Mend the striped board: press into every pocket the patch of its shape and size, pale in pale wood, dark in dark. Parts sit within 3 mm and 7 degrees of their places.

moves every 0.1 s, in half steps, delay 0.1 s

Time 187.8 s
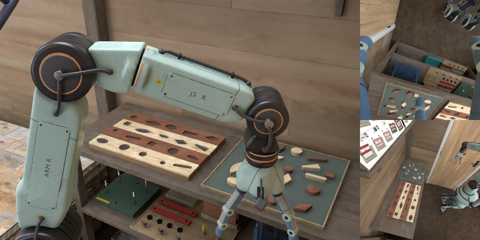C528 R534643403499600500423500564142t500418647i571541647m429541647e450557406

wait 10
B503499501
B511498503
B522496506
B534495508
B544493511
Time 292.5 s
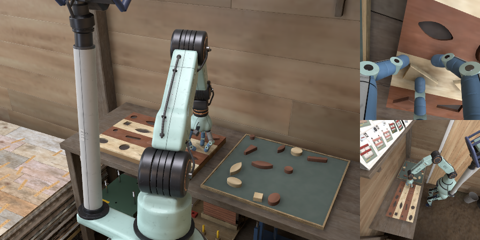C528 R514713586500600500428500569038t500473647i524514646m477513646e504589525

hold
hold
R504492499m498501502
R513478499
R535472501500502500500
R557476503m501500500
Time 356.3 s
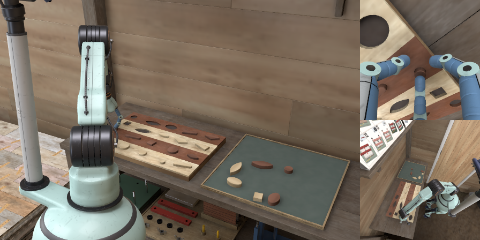C528 R416712632503600504517495598047t500468647i526515646m472517647e427593565

R541470470498492501500m495502499
R560478454498490499500i502501500m501499499
R575488443498490499500m503497500
R583494437498490499500m503498500
R588498434498490499500
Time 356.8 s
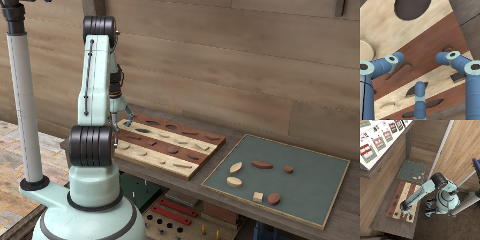C528 R432707619503600503509496600055t500465647i530518646m469518646e436582556

R588500434498492499500
R585500436498492499500
R586500434498490499500
R586500434498490499500
R585500436498490499500
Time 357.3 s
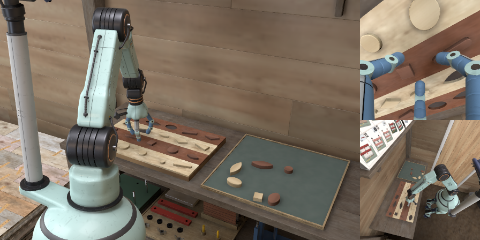C528 R456707601502600503500497600054t500465647i530518646m470517646e447575547

R588500434498490499500
R586500434498490499500
R588500434498490499500
R586500434498490499500
R586500434498490499500
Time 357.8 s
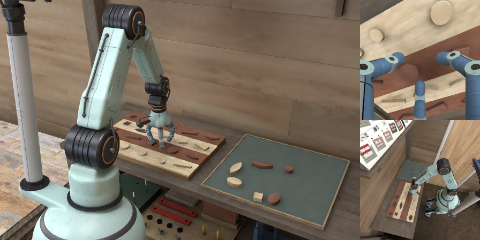C528 R479707583500600502490498599054t500465647i530518646m470517646e458572538

R588500434498490499500
R588500434499490498500
R585500436497490497500
R588500434496490499500
R585500436498490499500
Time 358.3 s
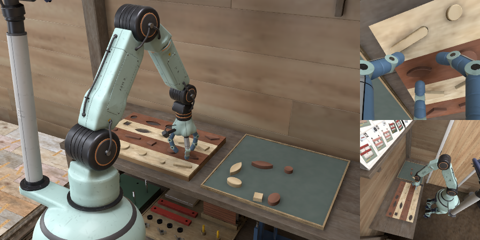C528 R503707565500600501481499598054t500465647i530518646m470517646e469572530

R586500434498490499500
R586500434498490499500
R588502434498490499500
R588500434498490499500
R585500436499490498500
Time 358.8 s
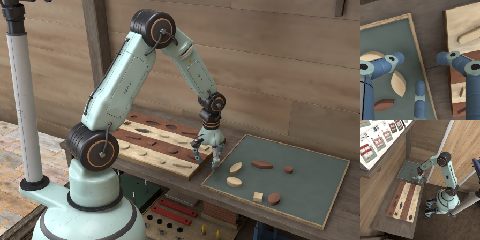C528 R526707548499600501471499596054t500465647i530518646m470517646e481575523

R578506440499490498500
R565516449498490499500
R547524465498492499500
R528532481
R513534491499498498500
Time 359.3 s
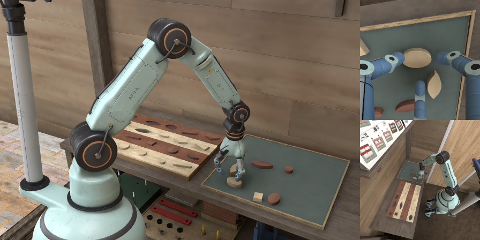C528 R541712536499600500464499593054t500465647i530518646m470517646e491581519

R505532497
R500528500
R499522502
R500512500
R500504500500500500500
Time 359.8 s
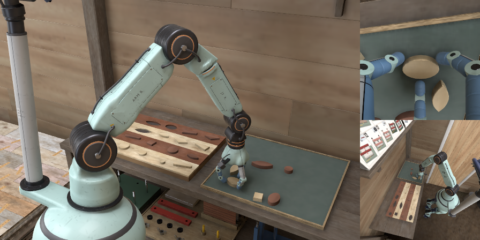C528 R542719536499600500464500593054t500465647i530518646m470517646e495585520

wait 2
Rt500506499i495497500m505497500
Ri491495500m509495500
Rt500506500i496498500m504498500
Rt500505500i496497500m504498500
Rt500501500i497498499m503498499
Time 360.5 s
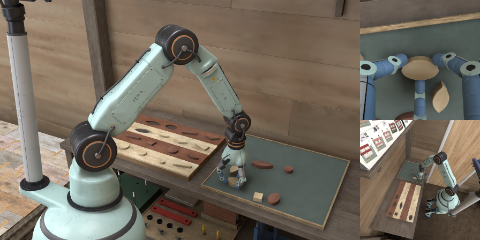C528 R542719536499600500464500593043t500471647i526515647m474515647e495585520

Rt500502499i495497498m505497498
R500498500i495498498
R500484500
R498468501i496499499
R485458509
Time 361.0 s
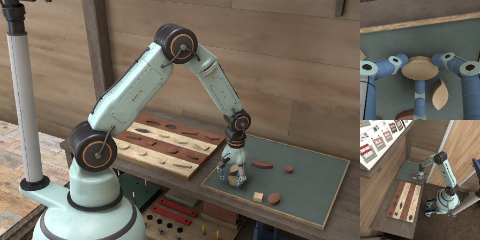C528 R542715536500600500464500593041t500471647i525514646m475514646e493582520

R469458516
R449466530
R429478541
R414488550500498500500
R407496554
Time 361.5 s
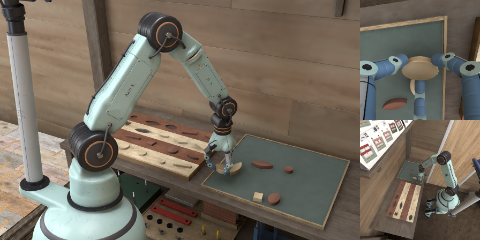C528 R526707544500600500463500593041t500471647i525514646m475514646e481574522

R402500557
R405500555
R402500557
R402500557
R400500556501498502500
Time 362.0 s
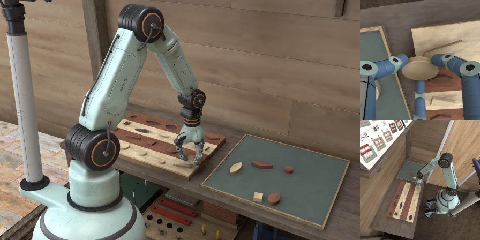C528 R500707560501600499463501593041t500471647i525514646m475514646e468570528

R403500555
R405500555
R402500557
R403500555
R403502555
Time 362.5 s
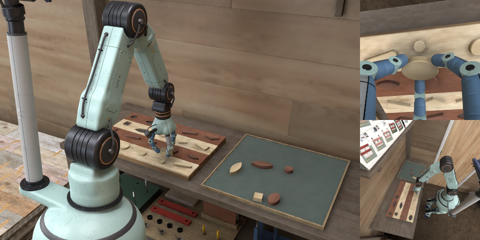C528 R474707574501600500462501593041t500471647i525514646m475514646e456569535

R402502557
R402500557i496500499m504498499
R402500559
R403500555499498502500
R402500557
